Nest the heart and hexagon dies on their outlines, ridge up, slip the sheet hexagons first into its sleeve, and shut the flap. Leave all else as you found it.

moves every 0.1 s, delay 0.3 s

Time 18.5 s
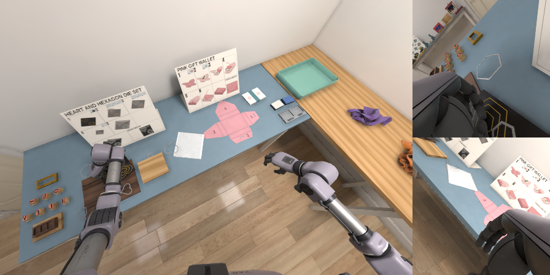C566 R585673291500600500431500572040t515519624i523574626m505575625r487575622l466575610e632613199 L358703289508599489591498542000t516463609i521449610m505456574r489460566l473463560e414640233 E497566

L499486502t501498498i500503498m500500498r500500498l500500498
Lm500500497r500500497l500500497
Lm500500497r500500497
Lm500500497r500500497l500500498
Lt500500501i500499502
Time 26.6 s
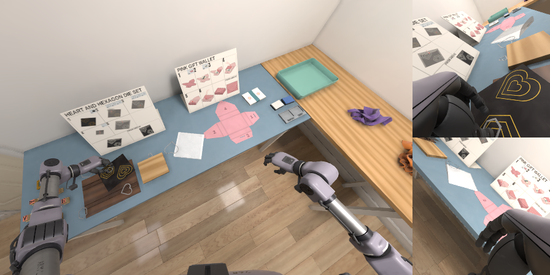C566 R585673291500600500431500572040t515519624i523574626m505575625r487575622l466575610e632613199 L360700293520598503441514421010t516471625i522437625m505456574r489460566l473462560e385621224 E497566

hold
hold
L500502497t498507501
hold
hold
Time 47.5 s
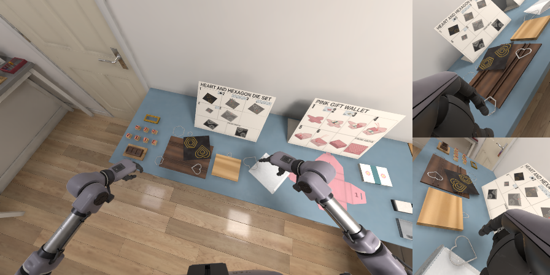C566 R582674288498600501429498571060t515497625i525599626m505543574r489540567l473538560e629618195 L418674279503600502437503422009t515471625i522437626m505457574r489460566l473463559e382617181 E497566

R455508525504487510500t500511500i499490500 L540512537505517487500
R453508526503487510500t500511500i499491500 L540512537505517486500
R454509525502487510500t500510500i499491500 L539512535504516487500
R454509525502487511500t500508500i499490500 L536512533503515488500
R454509526502487511500t500507500i499489500 L533512531502513488500
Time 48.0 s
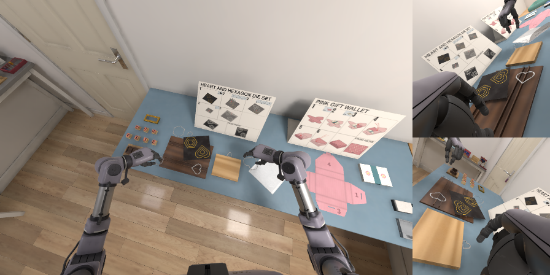C566 R561678300481598505418482554034t515514624i524583626m505543574r489540567l473538560e602642205 L439680297526596508421526444009t515471625i522437626m505457574r489460566l473463559e408642199 E497566

R455510526501487511500t500508500i499492499 L529511528501512489500
R455510525501487511500t500503500i499493499 L525510524501511491500
R458510523501488510500t500504500i500495500 L523510521501509493500
R461509522500489509500t500502499i499496499r500500499 L521510519500508493500
R466509519499490508500t500501500i500499500 L517511516500507494500
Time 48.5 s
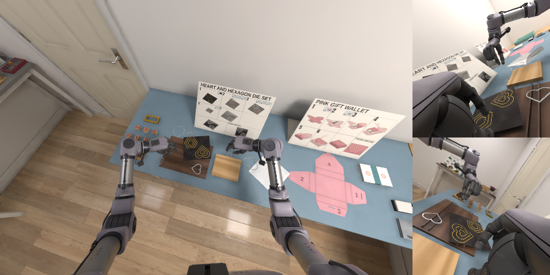C566 R536683313462592501413464532014t515527625i522568626m505543574r489540567l473538560e577650225 L457686313547588503418545466009t515471625i522437626m505457574r489460566l473463559e426646226 E497566

R469509518500491507500t500501500i500498500 L513511513500505496500
R473509516500493506500t500505499i499494499m500500498r500500499l500500499 L507508507500503498500
R477508513499494505500t500501500i500499500m500501500r500500501l500500499 L503503502
R481509511499495504500t500499500i500502500m500500501r500500501l500499500 L500501500
R485509509500496503500m500500501l500500501
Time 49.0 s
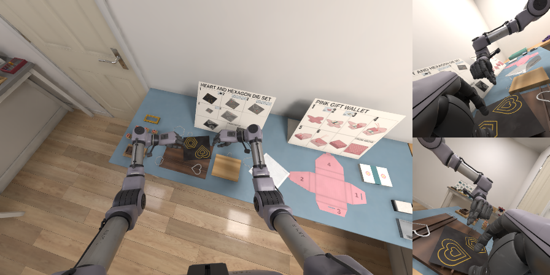C566 R516688323449585492415450515009t515529624i522563625m505543574r489540566l473538560e562644246 L467691321557582497419555477009t515471625i522437626m505457574r489460566l473463559e433639246 E497566

R491506505500497502500
hold
R500501500
hold
hold
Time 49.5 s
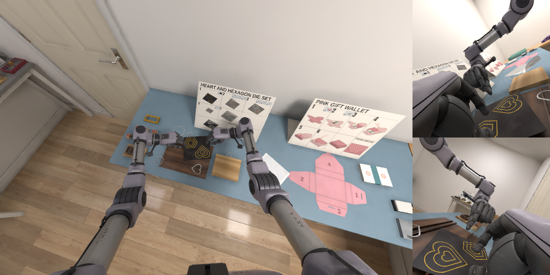C566 R508692327444582487417445509009t515530624i522563625m505544574r489540566l473538560e557635261 L467692322557582497419555478009t515471625i522437626m505457574r489460566l473463559e434638248 E497566

R500508500500501499500 L501508501499500500500
R500515499500502499500 L502515501
R500514500 L502514501
R501509500 L501510501
R501507500 L500507500
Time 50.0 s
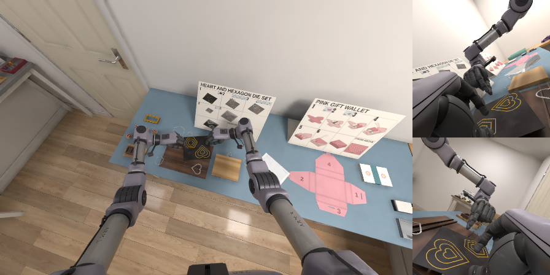C566 R508694327445582487417446510009t515529624i522564625m505544574r489540566l473538560e557634261 L467694322557582496419555477009t515471625i522437626m505457574r489460566l473463559e434637249 E497566

R500507500 L501506500
R498504500 L502504500
R496501500 L504502501
R495500500 L505500500
R495501500 L505500500
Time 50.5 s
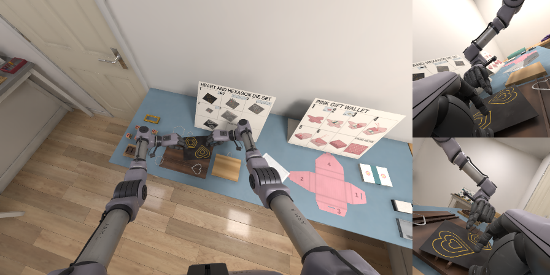C566 R508699327445582488417446511009t515529624i522564625m505544574r489540566l473538560e557631265 L468699322557582496420555477009t515471625i522437626m505457574r489460566l473463559e435634253 E497566

R497499500 L504500500
L503499500
R498499499 L502499499t500498499
R498498499500500501500t500502500 L501499499t500498499
hold
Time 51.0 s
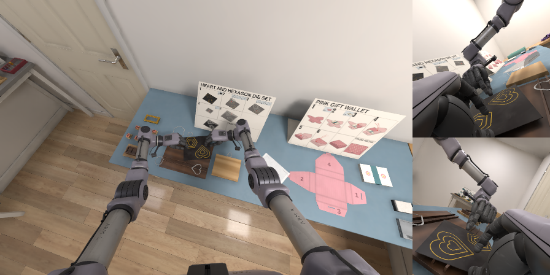C566 R506698327445583488417446511011t515528624i522564625m505544574r489540566l473538560e555631265 L469698322557582496419554477011t515472625i522437626m505457574r489460566l473463559e436634253 E497566

R500499499 L500498500
R500498500 L500498500t501497500
R500497500t500503500 L500497500
R500495500 L500495500
R500492500 L499492500t501497499
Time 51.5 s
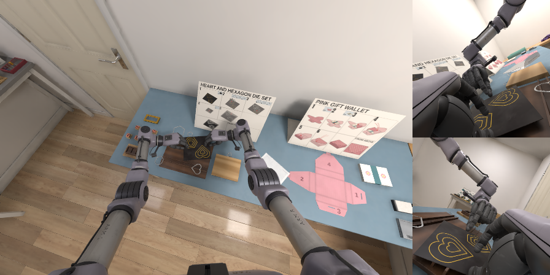C566 R506698327444582488417445511011t515528625i522564625m505544574r489540566l473538560e555632264 L470697322557582496419554477010t515472624i522437626m505457574r489460566l473463559e436635252 E497566

R500488500t501503499 L499489500
R500487499 L500487500t500497499
R500490500 L501490500
hold
hold
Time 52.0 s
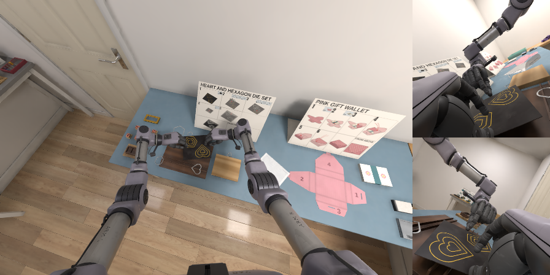C566 R506694327445582488417446511009t515529625i522564625m505544574r489540566l473538560e556634261 L469694322557582496419554477009t515470624i522437626m505457574r489460566l473463559e436637250 E497566

hold
R499489500500500499500 L500490500500501499500
R499480500 L500482500500501498500
R499484499t501503499 L500485500
R500495499500500500500
Lt501498500
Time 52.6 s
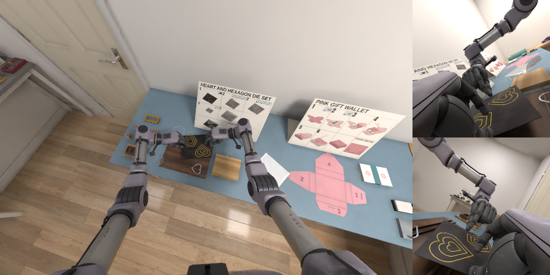C566 R506690327445583488417446511010t515529624i522564625m505544574r489540566l473538560e555636259 L469691322557582496419555477009t515470624i522437626m505457574r489460566l473463559e436638248 E497566

Rt501503500
R499500500 B500499499
L500500500t500498500 B501490493
B502475484
B502462476
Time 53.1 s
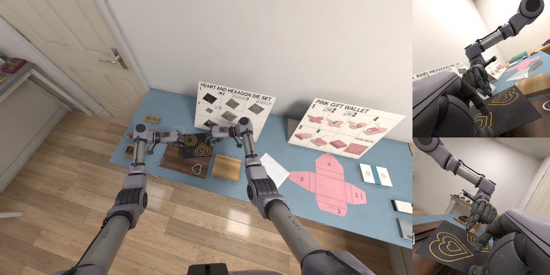C566 R506686327446583488416447511009t515529624i522564625m505544574r489540566l473538560e555638256 L469687322558581495420556478009t515471624i522437626m505457574r489460566l473463559e435639247 E497566

Lt500497499 B502458474
B502467479
B501483489
hold
hold
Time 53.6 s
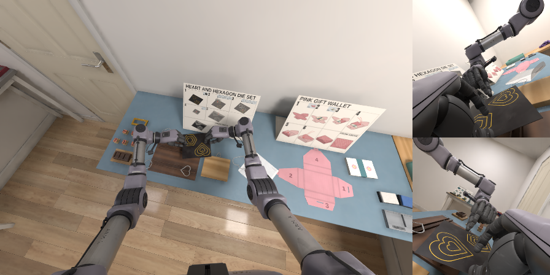C566 R506684332446583489416447512009t515530625i522564625m505544574r489540566l473538560e554636260 L470684327558581495420556479010t515471625i522437626m505457574r489460566l473463559e433636253 E497566

hold
Rt500502499
Lt501497500
hold
hold
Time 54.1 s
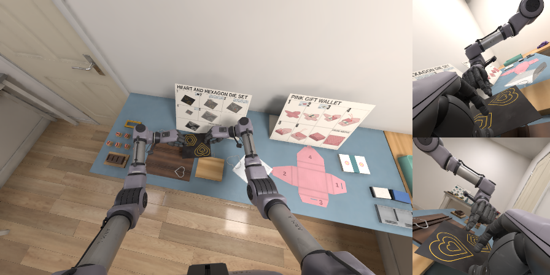C566 R502686328445583489416446511009t515530625i522564625m505544574r489540566l473538560e551637257 L465686324558581495420556478009t515471624i522437626m505457574r489460566l473463559e430638249 E497566

Lt500497499
hold
hold
R508502485500501500500 L508501486500501500500
R516503469500503500500 L515502472500503500500
R520506457500504500500t501502500 L520505462500504500500
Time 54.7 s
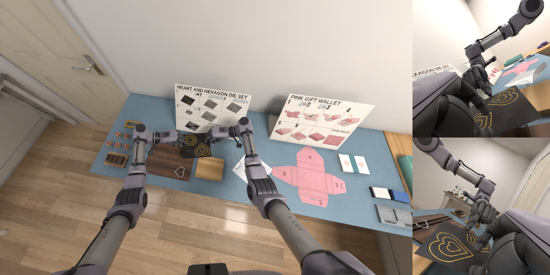C566 R502686328445583489416446511010t515529624i522564625m505544574r489540566l473538560e551637257 L465686324558581495420556478009t515471624i522437626m505457574r489460566l473463559e430638249 E497566

R520505458500504501500 L520504464500504500500
R518503462500503501500 L518503468500503500500
R519503461500503501500 L519503467500503500500
R519504459500503501500 L520504465500504500500
R519505460500503501500 L520503465500504500500
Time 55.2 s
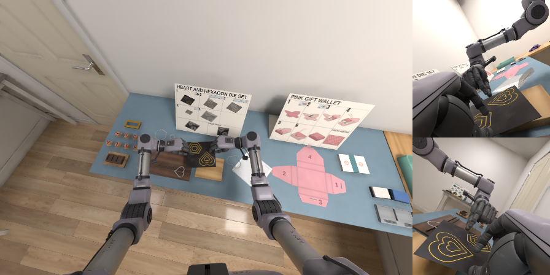C566 R510687312445583492417446515010t515529624i522564625m505544574r489540566l473538560e556647239 L473687309557582492418555482008t515470624i522437626m505457574r489460566l473463559e434645236 E497566

R519504462500503501500 L519503466500504500500
R517505464499503501500 L517504469500503500500t501498500
R511509476 L512508480t501499500
R504513491500501500500 L505512493
R499514502 L499514502
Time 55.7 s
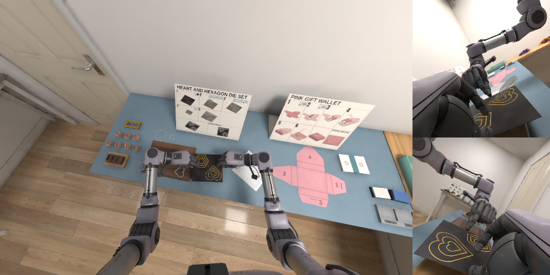C566 R520689292444583495419446520010t515529625i522564625m505544574r489540566l473538560e568651215 L483689291556582489417555488008t515470624i522437626m505457574r489460566l473463559e442650219 E497566

R499513502t500503499 L499513502500501500500
R500509500 L500509499t500498499
hold
hold
hold
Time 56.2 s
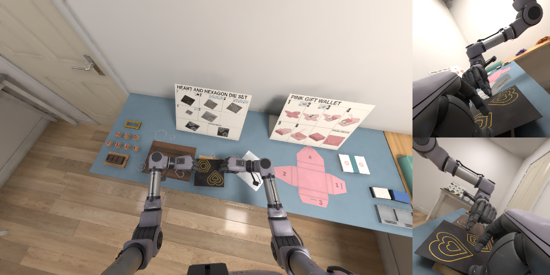C566 R522695288444582496419446521009t515530624i522564625m505544574r489540566l473538560e571651209 L485695288556582488417555489009t515471625i522437626m505457574r489460566l473463559e445651216 E497566

hold
Rt501501500 Lt500498500
R500501500 L501502500500500499500
R501504500 L501505501
R501505500499500499500 L501506501499500499500
R502504500 L500504501
L498502501
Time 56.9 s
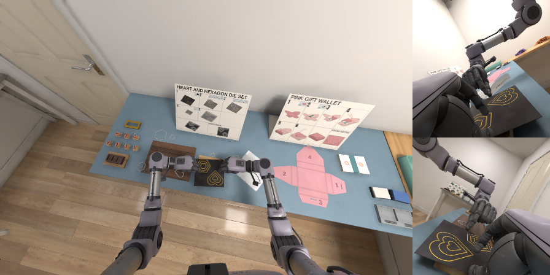C566 R522696288444583496419446521009t515529624i522564625m505544574r489540566l473538560e570651210 L485696288556582488417555489009t515471624i522437626m505457574r489460566l473463559e445651217 E497566

R502501500t500501500 L498501500
R502500500 L498500500
R502500500 L498500500t499500500
R503500500t499499500 L497500500t499501500
R505500500 L495500500t500501500
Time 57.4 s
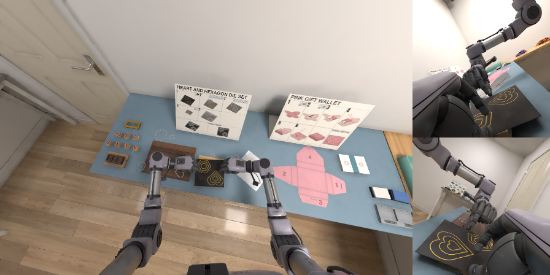C566 R523697288444583495418447522008t516531624i522564625m505544574r489540566l473538560e570651210 L485698288557581488418556488007t515469624i522437626m505457574r489460566l473463559e444651218 E497566

R506495500 L495495501t500502500
R506487499 L494486501
R508479499 L492478501
R512475499 L487475500
R516472500 L484474501
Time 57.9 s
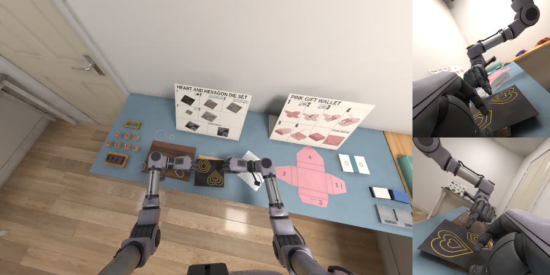C566 R525697288444583495418447522009t515530624i522564625m505544574r489540566l473538560e573650210 L483697288557581488418556488008t515470624i522437626m505457574r489460566l473463559e443651218 E497566

R517473499 L483474501
R515478499 L486478501
R508489499 L492489500
R502497500
L500500500
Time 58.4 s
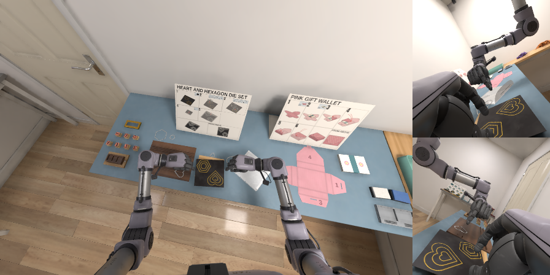C566 R531684287445583495418447522009t515530624i522564625m505544574r489540566l473538560e583648208 L476684289557582488418555488009t515471624i522437626m505457574r489460566l473463559e436651216 E497566

hold
B498502502
B492509511
B483519524
B473530537
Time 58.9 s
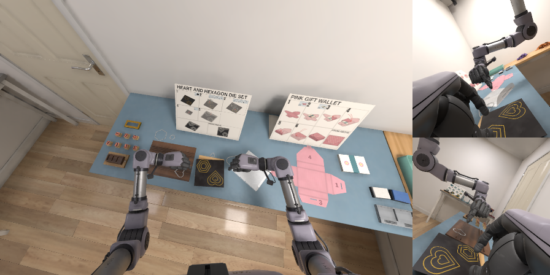C566 R533681287445583495418447522009t515530624i522564625m505544574r489540566l473538560e587646207 L474681289557581488418556488009t515471624i522437626m505457574r489460566l473463559e433650215 E497566

B464538548
B459542554
B456545558
B456546558
B460542554
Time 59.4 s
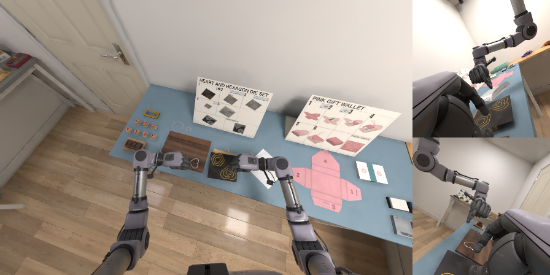C566 R534681284445583493418447519009t515530624i522564625m505544574r489540566l473538560e593647207 L474681284557581489418556486009t515471624i522437626m505457574r489460566l473463559e439651213 E497566

B465537548
B473529538
B481520526
B491509512
hold
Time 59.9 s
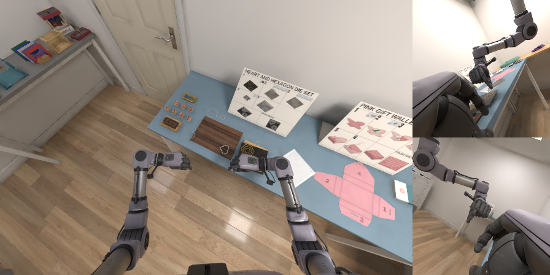C565 R531683287445583494418447520009t515530624i522564625m505544574r489540566l473538560e589648209 L472683287557581489418556487009t515471624i522437626m505457574r489460566l473463559e435652216 E497566

hold
hold
hold
hold
hold
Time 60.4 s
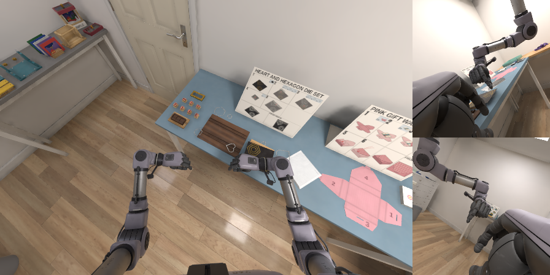C566 R530686283445583495418447522009t515530624i522564625m505544574r489540566l473538560e583652203 L471687284557581488418556488009t515471624i522437626m505457574r489460566l473463559e430656211 E497566

R511502508500512498500 L482492497501493505500
R522504515500524495500 L464484493501486510500
R526505517499529494500 L453484489500482513500
R526504519499530494500 L452487490500481514500
R526504521499530494500 L451488491500480515500
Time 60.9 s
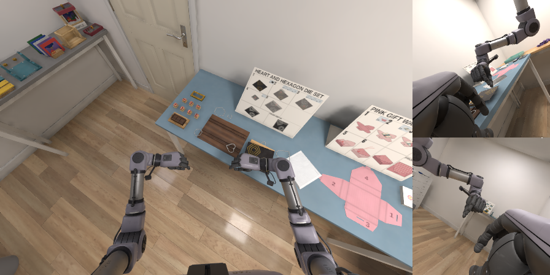C566 R533687285446584501420448531009t515530624i522564625m505544574r489540566l473538560e585651201 L465684284553584492416552483009t515471624i522437626m505457574r489460566l473463559e427656209 E497566

R526505519499530494500 L451490490499480515500
R526505520498531494500 L450492491497479514500
R526504521497531495500 L449493492497480514500
R525505521497530495500 L450494493496480514500
R526505521496530495500 L452496493495480514500
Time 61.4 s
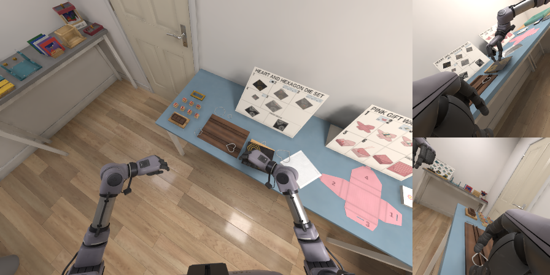C566 R547690296462590523442458570009t515530624i522564625m505544574r489540566l473538560e589648190 L439678279530595505417529453009t515471624i522437626m505457574r489460566l473463559e400647189 E497566

R526505522496531495500 L451500493494480513500
R526504523495531495500 L455504494494482512500
R526505523495531496500 L471504496496489508500
R527505523495531496500
R527505523494531497500 L499501500500499501500
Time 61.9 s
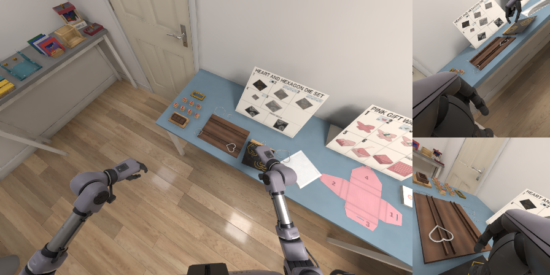C566 R562692307483594530483467593009t515530624i522564625m505544574r489540566l473538560e574653189 L413677275505600502435505425009t515471624i522437626m505457574r489460566l473463559e375623179 E497566

R525505523494531498500
R525505523494530499500
R527505523494530499500
R528505524494531500500
R527505524494531500500
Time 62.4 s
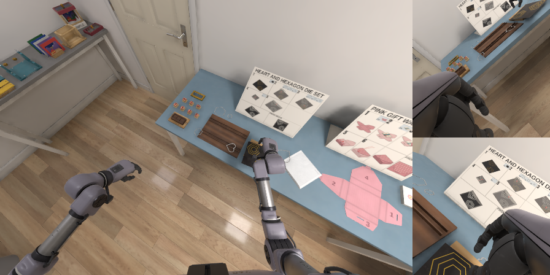C566 R576695319501597524533477591009t515530624i522564625m505544574r489540566l473538560e561657202 L408677274500600500440500420009t515471624i522437626m505457574r489460566l473463559e371618178 E497566

R528506524494531501500
R526507521495527501500
R517509513497518500500
R506511505
R500510499
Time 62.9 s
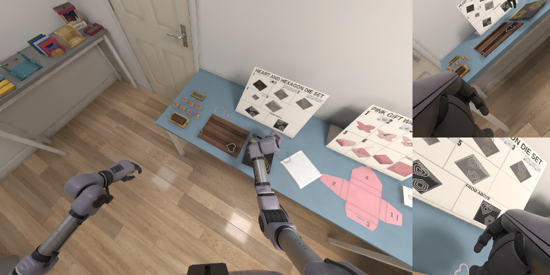C566 R590698331508599511576487564009t515530624i522564625m505544574r489540566l473538560e559655226 L408678275500600500440500420009t515471624i522437626m505457574r489460566l473463559e371618178 E497566

R500507499500500500500
R500504500
hold
hold
hold
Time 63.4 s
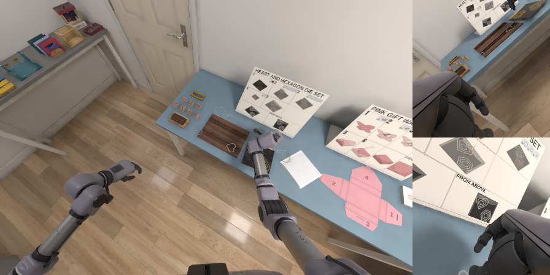C566 R593703333509599508583488555009t515530624i522564625m505544574r489540566l473538560e559652234 L408678275500600500440500420009t515471624i522437626m505457574r489460566l473463559e371618178 E497566

R501504501499500501500
R502509500498500501500
R502510500
R500509499
R499507500
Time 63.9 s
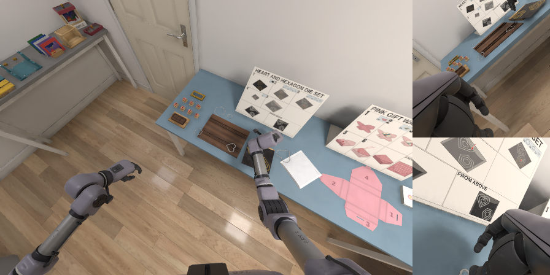C566 R593704333508599507583489555009t515530624i522564625m505544574r489540566l473538560e559652234 L408678274500600500440500420009t515471624i522437626m505457574r489460566l473463559e371618178 E497566

R500505501
R502502504
R503501507t501500500
R505501510
R506501512
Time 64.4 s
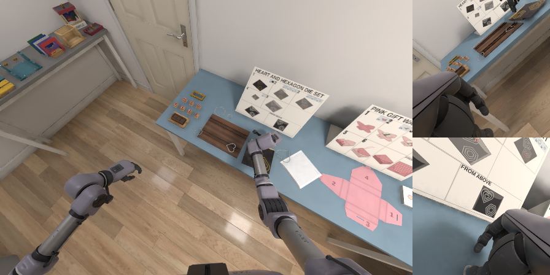C566 R594708333508599506583490555009t514529624i522564625m505544574r489540566l473538560e559652235 L408678274500600500440500420009t515471624i522437626m505457574r489460566l473463559e371618178 E497566

R506501513
R506501514t501500500
R507501514
R507501513
R504501508
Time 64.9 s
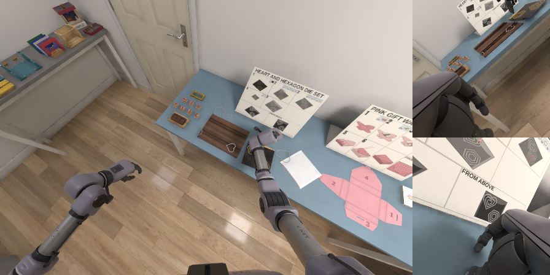C566 R596708339508600506583490555010t514529624i522564625m505544574r489540566l473538560e560649241 L408678274500600500440500420009t515471624i522437626m505457574r489460566l473463559e371618178 E497566

Rt501501500
R499501498
R499500497
R499495497
R499489497
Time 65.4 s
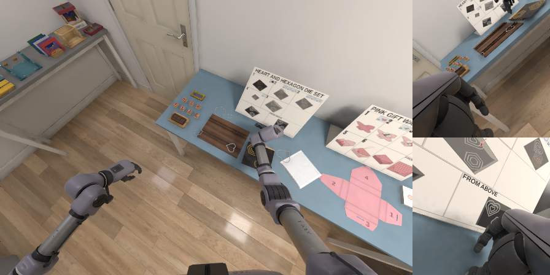C566 R598708343508600506583490555010t515529624i522564625m505544574r489540566l473538560e560646247 L408678274500600500440500420009t515471624i522437626m505457574r489460566l473463559e371618178 E497566

R497481494
R496476491
R496483493t499500500
hold
hold
